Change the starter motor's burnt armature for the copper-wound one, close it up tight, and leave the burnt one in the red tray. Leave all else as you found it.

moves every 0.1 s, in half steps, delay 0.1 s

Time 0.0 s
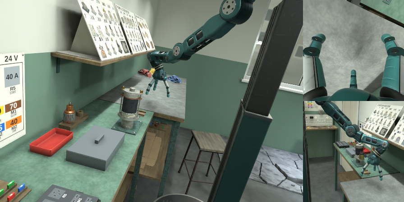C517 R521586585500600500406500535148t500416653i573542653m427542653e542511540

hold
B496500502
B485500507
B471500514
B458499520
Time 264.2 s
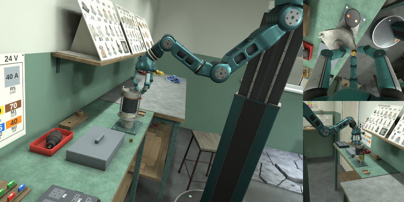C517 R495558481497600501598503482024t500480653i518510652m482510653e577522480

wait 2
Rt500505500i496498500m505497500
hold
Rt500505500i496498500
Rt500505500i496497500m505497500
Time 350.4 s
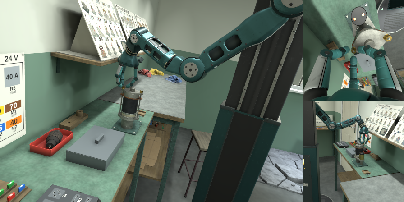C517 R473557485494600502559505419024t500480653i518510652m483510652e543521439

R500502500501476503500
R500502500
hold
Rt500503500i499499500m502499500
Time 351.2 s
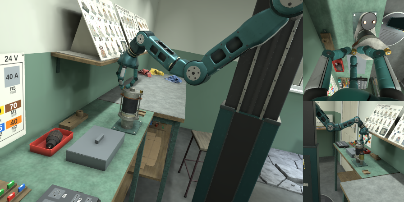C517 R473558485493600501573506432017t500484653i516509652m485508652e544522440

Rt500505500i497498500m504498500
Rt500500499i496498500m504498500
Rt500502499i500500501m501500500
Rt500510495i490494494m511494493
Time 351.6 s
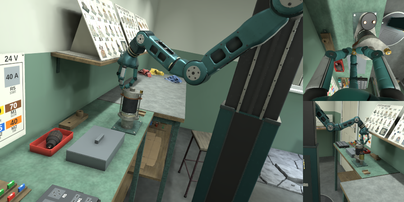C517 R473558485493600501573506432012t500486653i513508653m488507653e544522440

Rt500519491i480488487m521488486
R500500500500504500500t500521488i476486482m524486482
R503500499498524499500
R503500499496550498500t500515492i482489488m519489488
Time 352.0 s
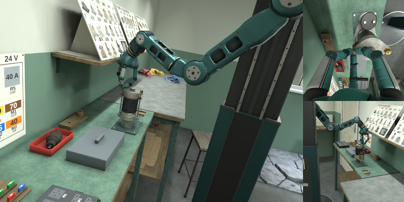C517 R473558486493600501568506427007t500490652i511507651m490506651e544522440

R501500498494578499500t500516490i481489487m520488486
R502500496493600501500t500519489i479487485m523487484
R502498496493612501500t500521487i476486482m525485481
R502498496494614499500t500522487i475485482m526485480
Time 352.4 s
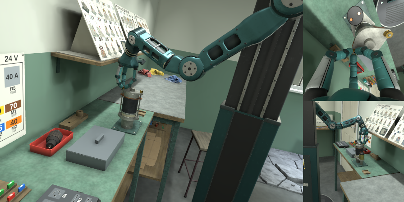C517 R473558486492600501507501400007t500489652i511506651m490506651e536516439

R500500496494614499500
R499506497492612499500t500515490i478487483m521488483
R499506497492600499500
R499506497492588499500
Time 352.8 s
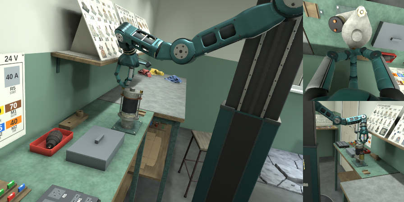C517 R473557486493600502434497425000t500494649i509505650m493504649e525501443

R499506497494572499500
R499506497496542500500
hold
hold
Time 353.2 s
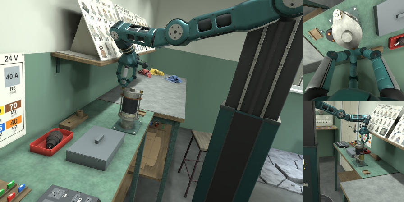C517 R473557486493600502413495452000t500494649i509505650m493504650e520490447

R499508497498494499500t500516490m522487483
R499508497498488499500t500512492i481489486m518490486
R500506496500488500500t500500498i493496495m505497495
R500502496500490500500t500488503i505503502m492504502
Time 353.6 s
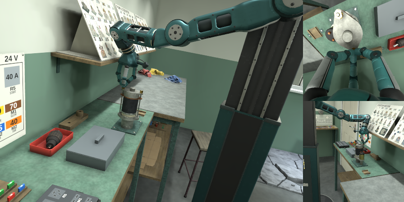C517 R473557486493600502415496447000t500494649i509505650m493504650e521491447

R499500497500478500500t500486503i509505503m489506503
R500498500500460500500t500485504
R501496498503430499500t500492502
R501496498507404499500t500498501
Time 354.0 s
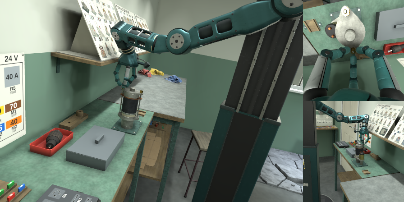C517 R473557485493600501429496430022t500479652i516509652m484509652e523498444

R501500498509392499500t500501500
R501500498509388499500
R502500501507388499500
R502502501507388499500
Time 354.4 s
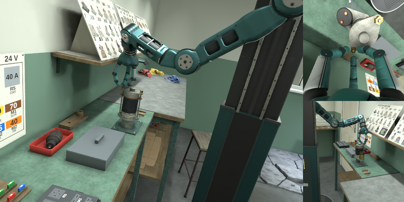C517 R473556485493600501501501400024t500479653i517510653m483510652e533513439

R502508501508388501500
R502512501508396501500
R501508503504436500500
R501502503502476501500
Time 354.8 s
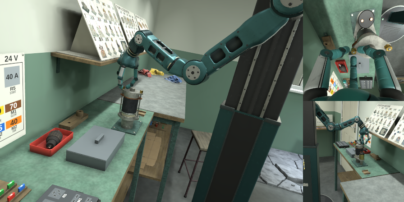C517 R473558485493600502570506429024t500479653i517510653m482510652e543521439

hold
R501502498
Rt500503500i497498500m502499500
Rt500505500i495497500m504498500
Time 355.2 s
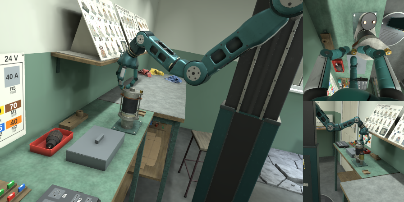C517 R473558485493600502573507432024t500479653i517510653m482510652e544522440

Rt500505500
Rt500505500i495497500m504498500
Rt500505500i495497500m504498500
Rt500505500i499500500m504498500
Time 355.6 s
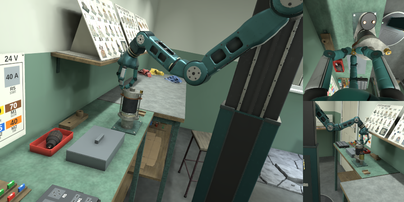C517 R473558485493600502573507432012t500486653i513507653m487507652e544522440

Rt500500499i500500499m504498500
Rt500505497i492495496m506497497
Rt500514493i481489489m515491490
Rt500518491i476486485m520489486
R500500500500504500500
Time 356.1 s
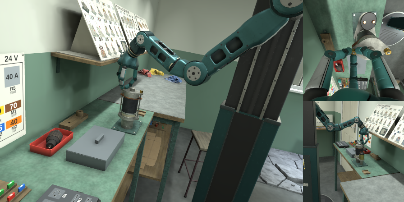C517 R473558485493600502573506432009t500487652i512507653m489506652e544522440

R500498500498524499500
R500498500496548500500
R501500498496578500500i479487486
R501500498493600501500
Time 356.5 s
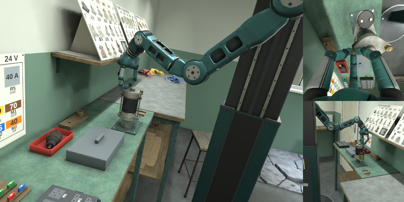C517 R473558485493600501554505416007t500488652i511506652m490506652e541520439

R499498497493610501500t500518489i476486483m521488484
R499500497493612501500t500521488i474484481m524486482
R499498497494614499500t500523486i471483478m526485480
R499498497492610499500
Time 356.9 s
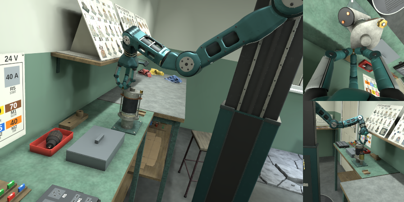C517 R473558485492600501486500401007t500488652i511506652m490506651e534514439

R499498497494598499500i472483478
R498498499493586501500i472483478
R498498499493572501500
R501498498496542500500
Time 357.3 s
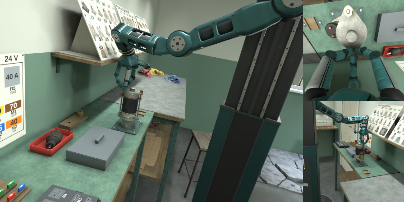C517 R473558486493600502419496441007t500489652i510506652m490506651e521492446

hold
Rt500516491i479487486m519489487
Ri479487486
R499498497t500511494i485491491m513492492
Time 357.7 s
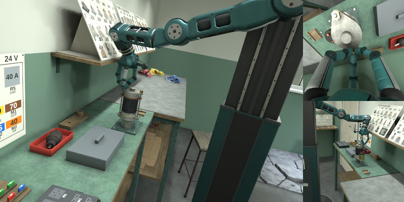C517 R473558486494600501413495451007t500489652i510506652m490506652e520490447

R499498497500494500500t500503499i495497498m504498498
R499498497500490500500t500499500i501500500m500500499
R499496497502490501500m499500500
R500494500502490501500t500499499i501501499m499501499
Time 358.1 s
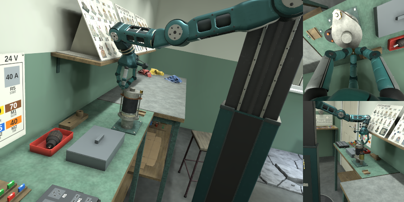C517 R473558485494600501415495447010t500486653i512507653m489507652e521492446

R500492500502478501500t500499499i502501499m498501500
R500494500503458499500t500495499i506503500m495503500
R501498498504428500500
R500500500507402499500t500496500
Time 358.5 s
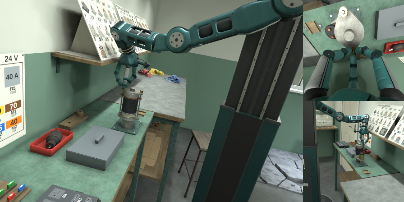C517 R473557485493600501426496433014t500484652i514508652m487508652e523498444

R503500499507392499500t500498501m498501501
R503500499507388499500
R502500501509388499500
R502502501509388499500
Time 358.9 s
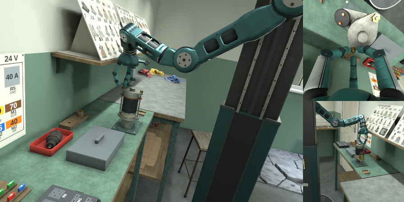C517 R473557485493600501503501400023t500480653i517510653m483510653e536516439

R502508501507390499500
R502512501506400501500
R501508503506438502500
hold
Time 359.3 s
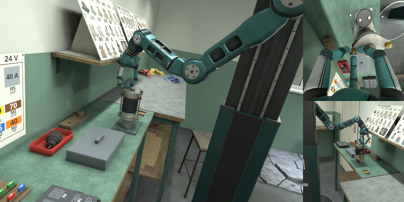C517 R473558485493600501566505425024t500480653i518510653m483510653e543521439

hold
hold
hold
hold
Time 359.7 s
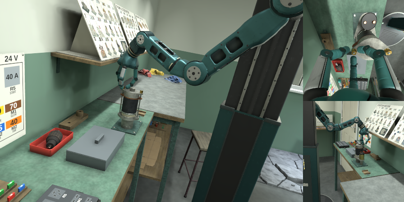C517 R473558485492600502573507432024t500480653i518510653m483510653e544522440

R503504499
hold
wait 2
Rt500503500i498499500m503498500
Rt500506500i496498500m505497500
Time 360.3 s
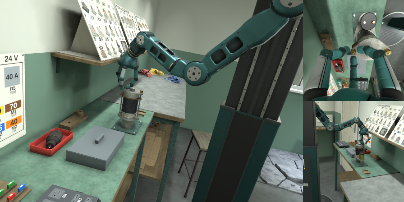C517 R473558485492600502573507432023t500480653i517510652m483510653e544522440

hold
Rt500506500i496498501m505497500
Rt500506500i496498501m505497500
Rt500500499i498499500m501500499
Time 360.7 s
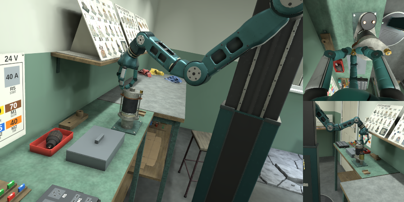C517 R473558485492600502573507432012t500486654i513507653m488507654e544522440

Rt500509495i490494494m512493493
Rt500518489i480488485m521488484
R500502500498504499500t500521488i477487483m524486483
R500500500498524499500t500516491i482489487m519489487
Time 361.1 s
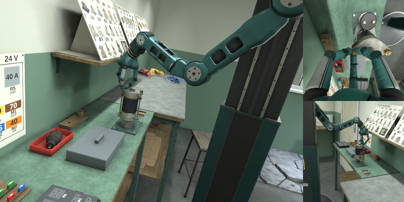C517 R473559485493600502573506431007t500487652i510506651m490506651e544522440

R500498500497548501500i483490488m518489488
R501498498496578500500
R501500498493600501500
R499500497493612501500t500518490i481488486m522487485
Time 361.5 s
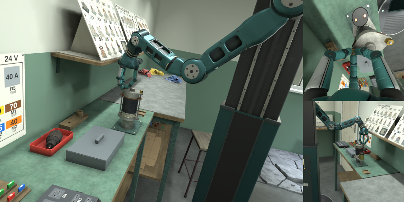C517 R474559485493600501528503404007t500488652i510506651m490506652e539519438

R499500497493614501500t500520488i478487484m524486482
R499500497493614501500t500522487i476486482m526484480
R501500498493610501500
R501498498494598499500
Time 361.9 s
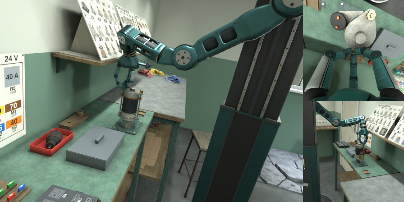C517 R473559485493600502456498410007t500488651i510506651m490506652e531510440

R498498499494586499500
R500498500494572499500
R501498498496542500500
hold
